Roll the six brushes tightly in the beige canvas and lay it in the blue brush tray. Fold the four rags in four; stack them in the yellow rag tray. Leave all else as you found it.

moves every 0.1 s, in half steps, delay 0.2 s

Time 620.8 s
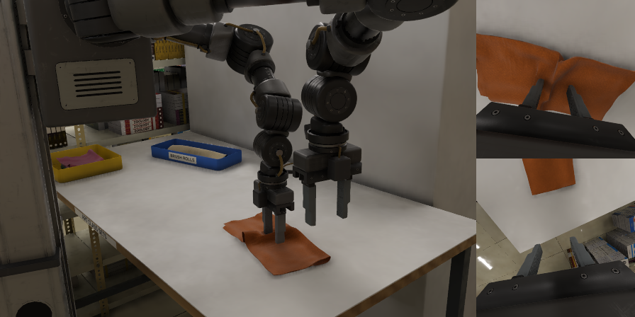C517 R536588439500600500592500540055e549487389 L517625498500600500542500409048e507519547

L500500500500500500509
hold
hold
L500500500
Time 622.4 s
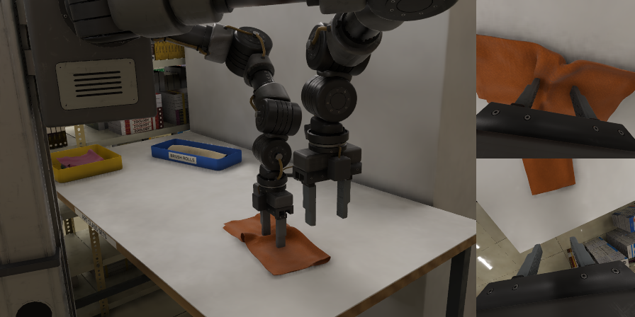C517 R536588439500600500592500540055e549487389 L517627499500600500542500409060e506521547

L500506500498500501492
hold
L499506498
hold
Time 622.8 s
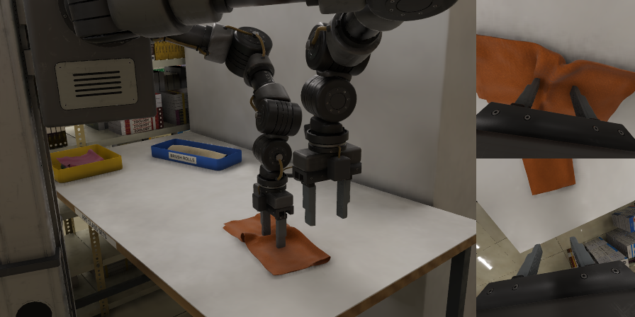C517 R536588439500600500592500540055e549487389 L517627499500600500541500409058e506521547

L499506498499500498495
hold
L499506498497500500493
hold
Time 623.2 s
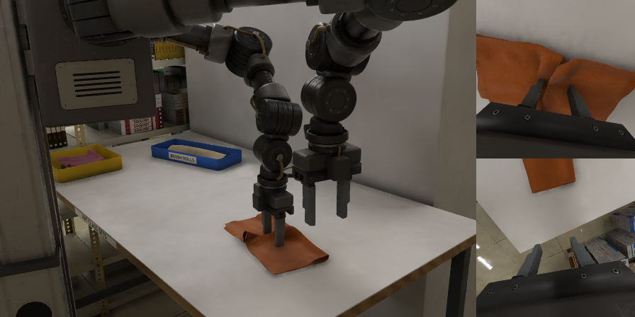C517 R536588439500600500592500540055e549487389 L516627499500600501541501409048e506521547

L500506500498500501494
hold
L500506497499500498493
hold
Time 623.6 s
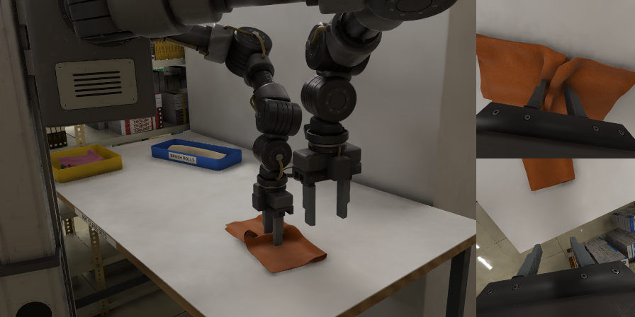C517 R536588439500600500592500540055e549487389 L516627499499600500541501409036e506521547

hold
hold
L500506500498500501495
hold
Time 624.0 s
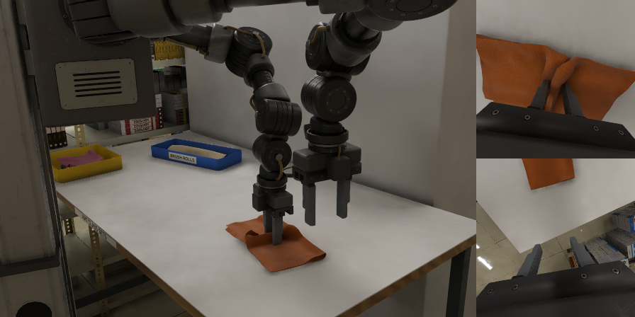C517 R536588439500600500592500540055e549487389 L516627499500600501541500409029e506521547

L502506499497500500493
hold
L500506497499500498493
Le501500494
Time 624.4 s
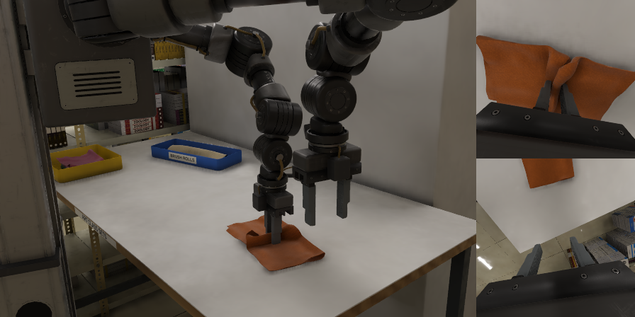C517 R536588439500600500592500540055e549487389 L516627499499600500541500409018e506521547

L499508498500500500494
L500508500498498501494
L500508500
hold
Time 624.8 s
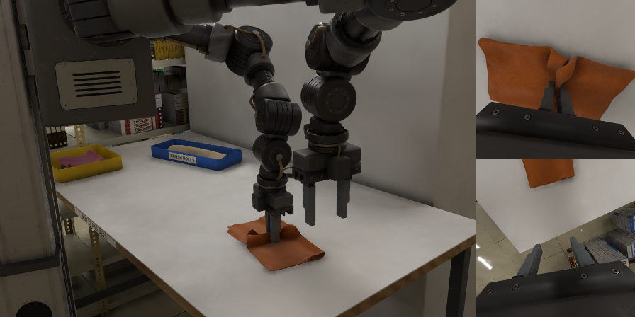C517 R536588439500600500592500540055e549487389 L516627499500600500541500409008e507521546

hold
hold
hold
hold
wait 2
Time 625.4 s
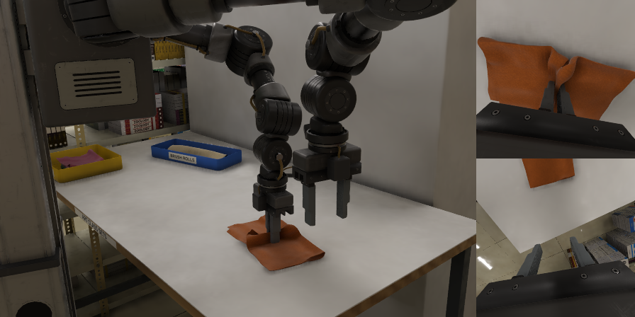C517 R536588439500600500592500540055e549487389 L516627499500600500542500409008e507521547

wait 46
L500502500
L500496500
L500490500
L500482500
L500478500
L500476500500500500490
